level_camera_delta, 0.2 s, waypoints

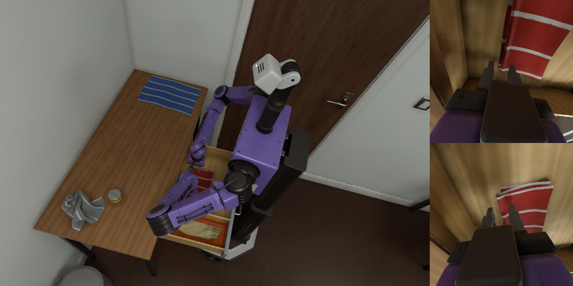R 69 1321 723, 0 100 0, 98 0 -22, 33. L 28 1321 538, 0 100 0, 98 0 -22, 33. Base. Camera 1365, 11 82 56, 99 -14 0

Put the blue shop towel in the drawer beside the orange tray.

R499476500500500500505 L499476501500500500505 B500500500
